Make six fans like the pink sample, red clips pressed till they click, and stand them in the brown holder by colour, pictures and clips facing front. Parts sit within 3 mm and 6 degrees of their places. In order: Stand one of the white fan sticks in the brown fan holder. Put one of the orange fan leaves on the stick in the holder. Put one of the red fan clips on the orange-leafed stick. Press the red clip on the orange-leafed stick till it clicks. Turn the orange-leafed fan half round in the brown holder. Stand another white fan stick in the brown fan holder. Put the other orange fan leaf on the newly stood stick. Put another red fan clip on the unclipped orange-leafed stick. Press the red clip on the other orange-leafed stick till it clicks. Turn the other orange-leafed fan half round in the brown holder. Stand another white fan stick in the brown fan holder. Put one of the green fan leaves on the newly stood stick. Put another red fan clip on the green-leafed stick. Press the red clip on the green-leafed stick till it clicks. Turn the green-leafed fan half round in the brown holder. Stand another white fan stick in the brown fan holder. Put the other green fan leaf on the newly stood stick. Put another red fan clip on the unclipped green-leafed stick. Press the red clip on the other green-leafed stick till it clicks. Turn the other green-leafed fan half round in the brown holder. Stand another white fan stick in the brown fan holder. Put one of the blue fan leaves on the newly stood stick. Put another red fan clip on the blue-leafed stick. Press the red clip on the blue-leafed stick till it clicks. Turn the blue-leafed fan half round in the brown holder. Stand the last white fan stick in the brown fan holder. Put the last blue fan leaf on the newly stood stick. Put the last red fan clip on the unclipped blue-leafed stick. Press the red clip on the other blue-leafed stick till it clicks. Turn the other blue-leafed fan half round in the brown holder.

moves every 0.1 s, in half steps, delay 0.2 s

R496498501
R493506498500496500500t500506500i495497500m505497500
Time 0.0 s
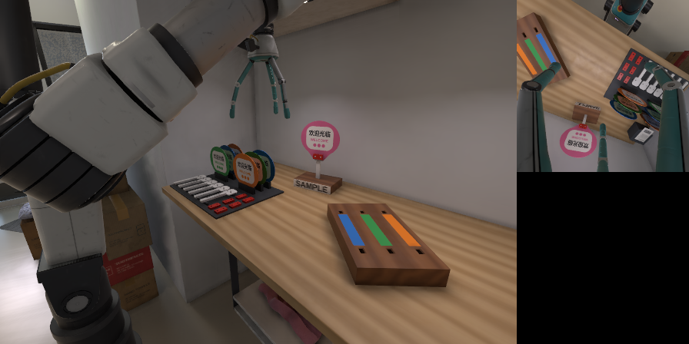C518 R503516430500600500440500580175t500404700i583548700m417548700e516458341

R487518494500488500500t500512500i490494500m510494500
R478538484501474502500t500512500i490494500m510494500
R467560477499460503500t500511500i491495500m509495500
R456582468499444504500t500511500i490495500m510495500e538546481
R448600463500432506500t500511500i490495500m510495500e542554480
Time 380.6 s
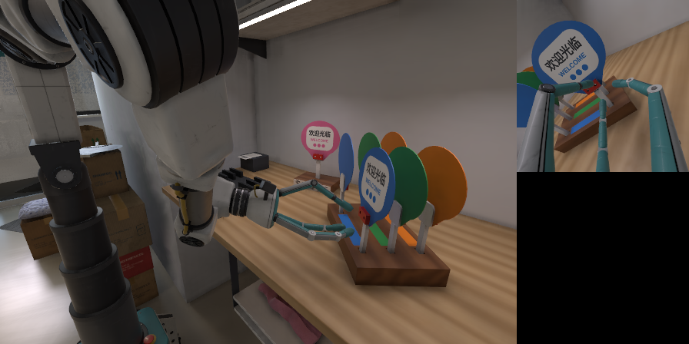C518 R542567356597524490475591467043t500472699i524514699m476514699e480489301

R518484439561530558500
R516480440561530558500
R515476438561530558500e400412428
R516472440561530558500e405430441
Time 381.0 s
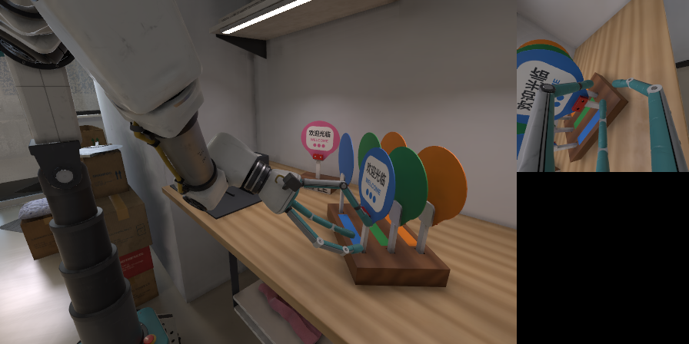C518 R544568346583555488445583501043t500472699i524514699m476514699e470473288

R516470440561530558500e418436456
R518472446558528554500e443440475
R521474449552526550500e467446490
R523476454549524547500e488452502
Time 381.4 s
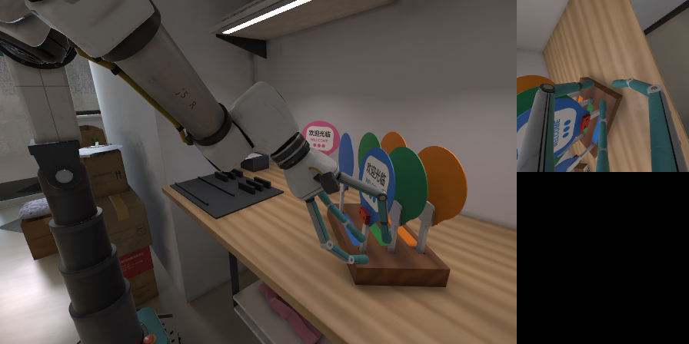C518 R546566337560580498425556535043t500472699i524514699m476514699e456460278

R525478460546524544500e506462511
R524480465546524542500e517482513
R526482470547524546500e530514513
R530482475552526550500e540546514
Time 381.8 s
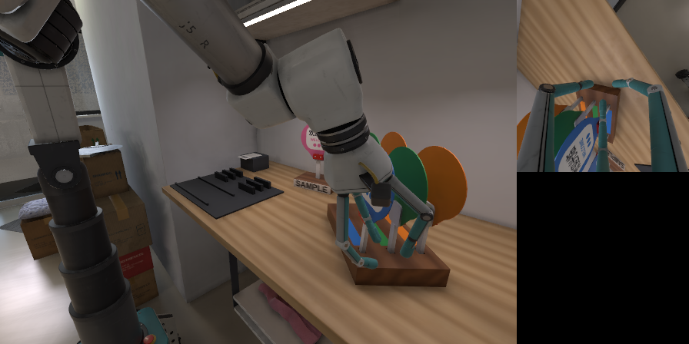C518 R548564329539591514421525557043t500472699i524514699m476514699e451452277

R531478492559528556500
R530472513561528558500
R526472540561526556500
R523474562554524549500
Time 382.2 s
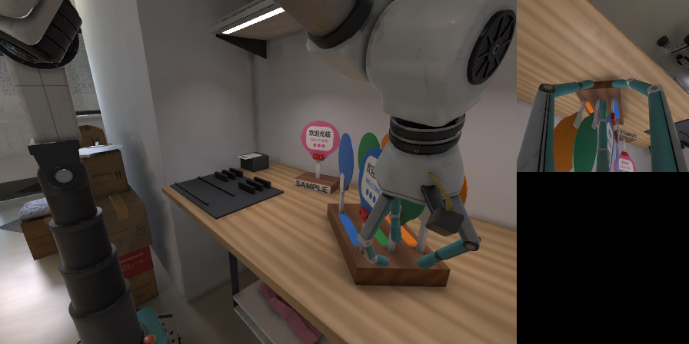C518 R552562326518592535430487570043t500472699i524514699m476514699e456455279

R515488583540518539500
R508504599525512523500
R501520609
R497528613
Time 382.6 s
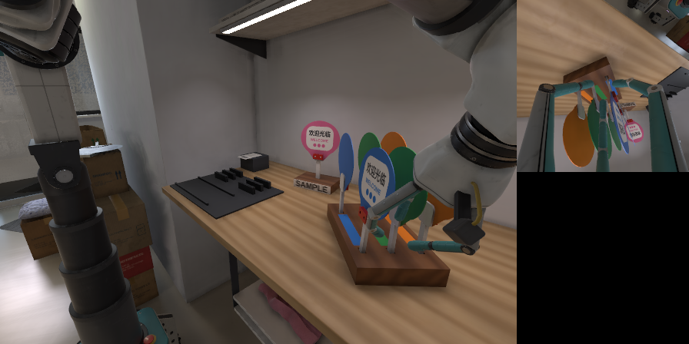C518 R555558337501581559447451569043t500472699i524514699m476514699e466464285

R496530602
R497526587
R497520568
R496512552500500500500
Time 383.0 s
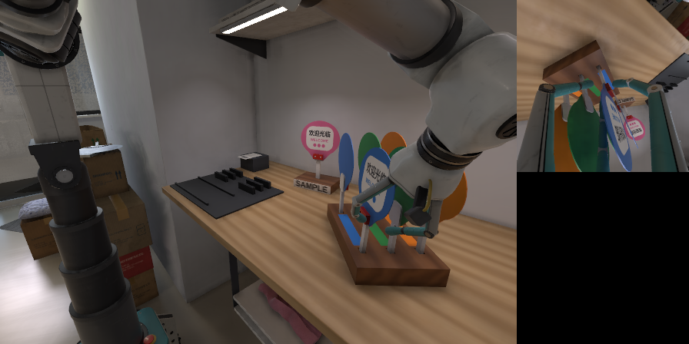C518 R556563354500579561449447568043t500472699i524514699m476514699e472468289

R495508535
R496502520
R497500509
hold
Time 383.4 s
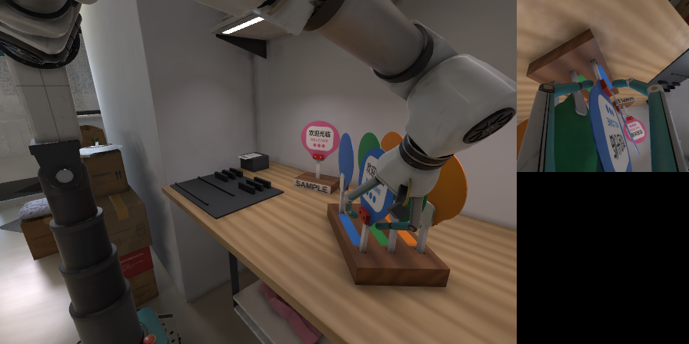C518 R556565362499579561449447568043t500472699i524514699m476514699e474470292

hold
Rt500499500
Rt500504500i497498500m504498500
hold
Rt500504501i497498501
Rt500503501i497498501m503498501
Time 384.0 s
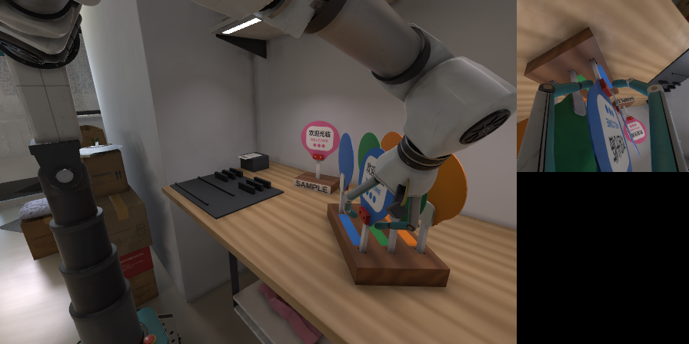C518 R556566362500579561449447568042t500473699i524514699m476514699e474470292

Rt500504500i496498500m503498500
Rt500506500i495497500m504498500
Rt500506500i495497500m505497500
Rt500505500i496497500
